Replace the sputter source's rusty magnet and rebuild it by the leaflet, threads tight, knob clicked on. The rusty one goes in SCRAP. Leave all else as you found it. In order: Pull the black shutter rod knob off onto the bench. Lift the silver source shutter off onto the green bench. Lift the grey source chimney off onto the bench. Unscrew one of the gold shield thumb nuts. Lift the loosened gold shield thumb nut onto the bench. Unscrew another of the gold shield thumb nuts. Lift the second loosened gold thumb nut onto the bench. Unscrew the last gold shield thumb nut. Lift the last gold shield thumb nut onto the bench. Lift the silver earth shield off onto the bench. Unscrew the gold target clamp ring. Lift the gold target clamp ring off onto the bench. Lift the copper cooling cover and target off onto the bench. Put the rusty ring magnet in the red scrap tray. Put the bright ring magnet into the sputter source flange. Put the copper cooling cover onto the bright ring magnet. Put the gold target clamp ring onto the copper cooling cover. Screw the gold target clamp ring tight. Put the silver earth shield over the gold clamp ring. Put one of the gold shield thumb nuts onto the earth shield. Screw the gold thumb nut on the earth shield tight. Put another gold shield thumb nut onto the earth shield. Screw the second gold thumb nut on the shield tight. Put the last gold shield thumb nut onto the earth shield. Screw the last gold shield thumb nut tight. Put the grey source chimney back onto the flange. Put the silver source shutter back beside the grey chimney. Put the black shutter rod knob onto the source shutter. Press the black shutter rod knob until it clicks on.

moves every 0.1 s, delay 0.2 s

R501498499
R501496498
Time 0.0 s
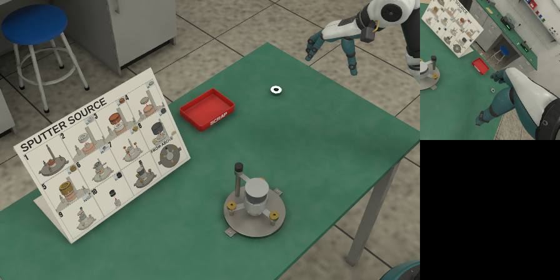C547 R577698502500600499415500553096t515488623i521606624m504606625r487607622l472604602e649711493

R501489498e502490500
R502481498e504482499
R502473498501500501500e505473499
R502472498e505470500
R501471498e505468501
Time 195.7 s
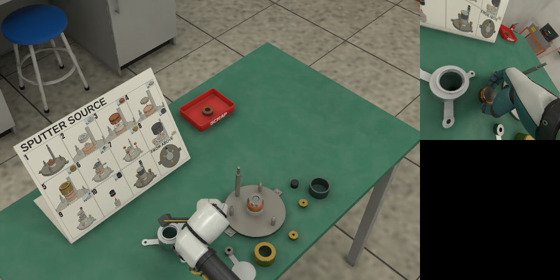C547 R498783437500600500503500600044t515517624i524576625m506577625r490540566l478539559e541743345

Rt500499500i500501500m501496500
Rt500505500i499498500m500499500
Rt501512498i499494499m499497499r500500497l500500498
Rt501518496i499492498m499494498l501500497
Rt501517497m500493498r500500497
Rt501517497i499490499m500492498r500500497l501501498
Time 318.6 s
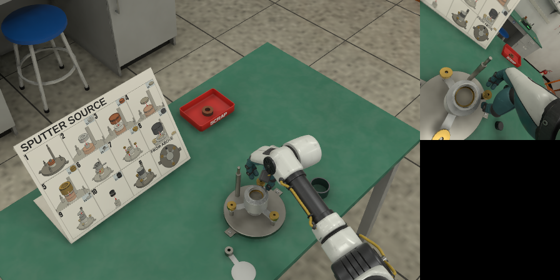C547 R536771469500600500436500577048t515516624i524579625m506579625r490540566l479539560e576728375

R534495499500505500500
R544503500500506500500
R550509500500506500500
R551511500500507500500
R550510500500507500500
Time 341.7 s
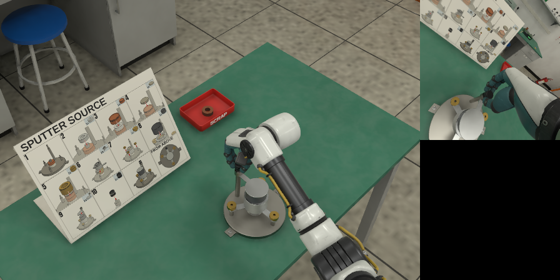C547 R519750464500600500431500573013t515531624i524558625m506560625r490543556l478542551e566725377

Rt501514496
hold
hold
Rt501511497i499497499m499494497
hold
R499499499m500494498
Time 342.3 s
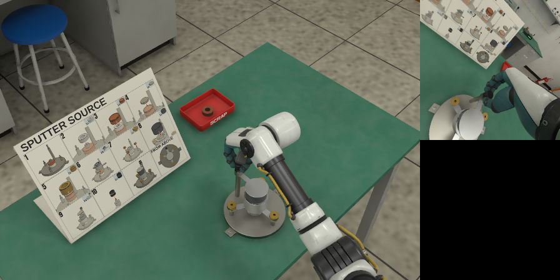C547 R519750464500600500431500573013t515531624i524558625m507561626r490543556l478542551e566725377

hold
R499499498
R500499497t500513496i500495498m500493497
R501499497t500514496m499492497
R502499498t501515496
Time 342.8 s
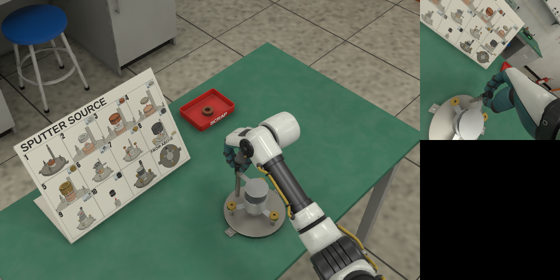C547 R519750464500600500431500573013t515531624i523558625m506561626r490543556l478542551e565725377

R502499500
Ri498495499
R500500501
R498500500
R497500499
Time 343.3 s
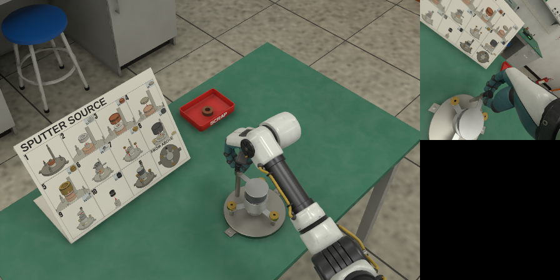C547 R520750464500600500431500573012t516532624i524559625m506561626r490543556l478542551e566725377

R498499497
R499497496t500509497i500496498m500493497
R501497496i500496499
R502497496t500511497
R502497497t501512496i499495498m500491496
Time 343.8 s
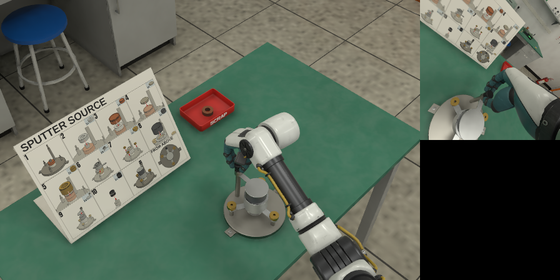C547 R519751464500600500431500573013t515532624i524559625m506561626r490543556l478542551e565725377

R502498499t501513496i498493498m500489496
hold
R500499498
R500501498m500489495
R500502498
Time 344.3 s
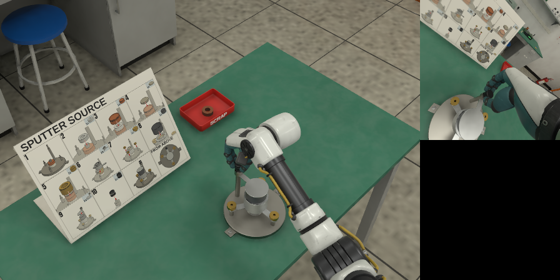C547 R519751464500600500431500573012t515533624i524559626m506562626r490543556l478542551e566725377

R500501498
hold
hold
hold
Rt501507498i500497499m500494498
R500497498t500501500i500499500m500499500
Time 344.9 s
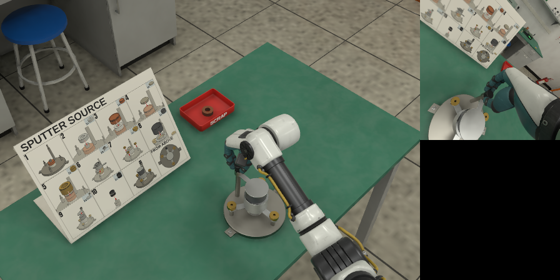C547 R519752464500600500431500573012t514532624i523559626m507562626r490543556l478542551e566725377

Rt500498500i500502500m500502500
R500496498t500496500i499504500m500504500
R500490498t500491499i500512499m500509499r500499502l500499501
R501484499t501492500r500498504l501498503
R503482500t501496500i500506499m500504499r500499503l501498506
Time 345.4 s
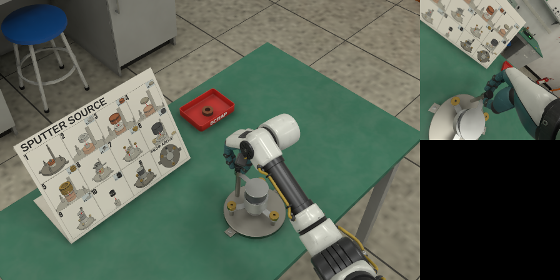C547 R519751464500600500431500573020t514529624i523562626m507565626r490543556l478542551e566725377

R506486501i500501501r500499506l500499503
Ri500500501m500499500l500500502
R502496499r500499504l500500502
hold
Rr500500502l500500502
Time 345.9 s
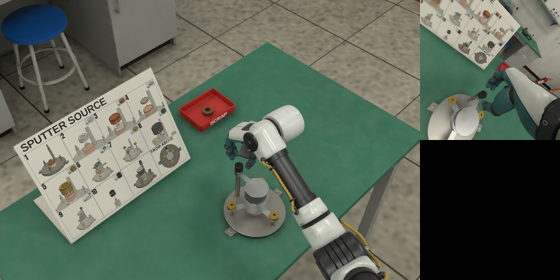C547 R521746465500600500431500573032t515523624i524571626m507571625r490540563l478540556e567723378

hold
Rt515507500i501512500m500505502r500500502
Rt539524493i502538496m500523504r499499516l501497506
Rt549544478i503556484m499556495r496525548l497506529
Rt534557462i502551475m498569479r493577546l487542544
Rt501558456i500529480m498549478r493597514l478575523
Rt490537471i500513489m499524482r497571485l485573495
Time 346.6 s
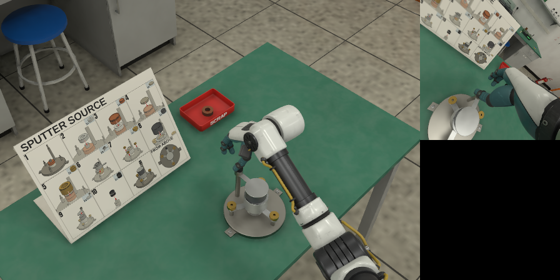C547 R521745465500600500431500573043t555546617i526609621m507600629r489541590l482539570e567723378

Rt493514487i500507494m499505495l495537486
Rt499499501i497494506m499492506r500509492l499509493
Rt498485511i491463524m499453521r500483511l500495504
Rt488472514i491431527m500411502r503429514l507459514
Rt475461508i496420513m502412463r507405480l517427494
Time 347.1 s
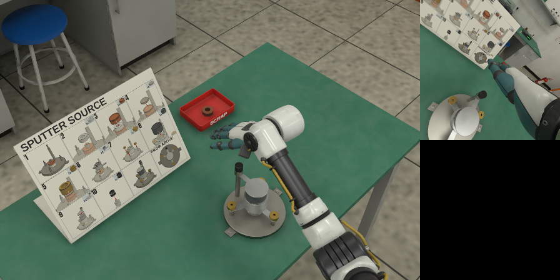C547 R521745465500600500431500573028t561600575i526640602m504647608r483641602l458618591e567723378

Rt467458497i499447501m503449454r507430452l517435466
Rt476473493i500479497r504474455l504466461
Rt486485494i500496499m500497492l504493478
Rt496497497i500496499m500499494r500500493l503500494
Rt497498497m500500495l502500495
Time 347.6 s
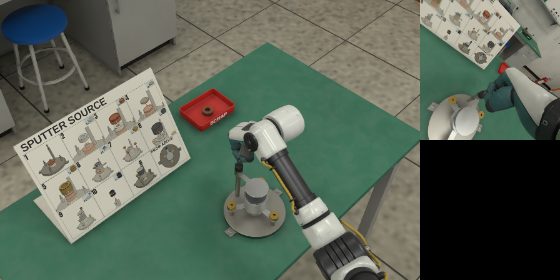C547 R521745465500600500431500573000t528549586i517551626m506544581r490540573l475539570e567723378

R500500499t499499498l502501496
R500502499
R500503498t499500499l500500499
R500503498
R500503498
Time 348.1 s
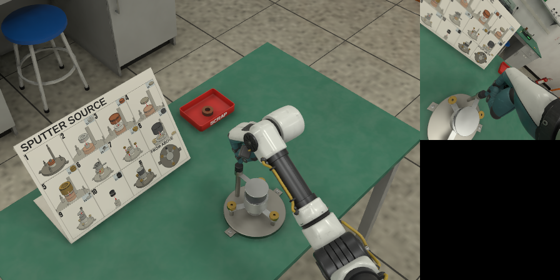C547 R521746465500600500431500573000t522544581i517548625m506543575r490540566l478539560e567723378

R500503499
R500503499
R500505498i500501500
R500507498
R500509498
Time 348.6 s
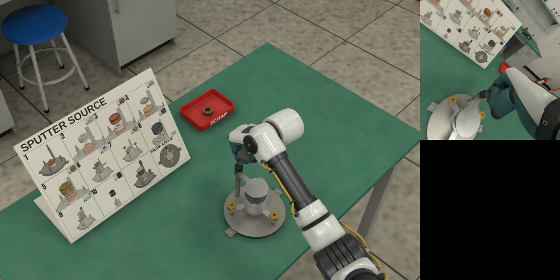C547 R521748465500600500431500573000t521545580i517547624m506543575r490540566l478539560e567724378

R501510497i499503501
R501512497i499505502
hold
Ri499504502
hold
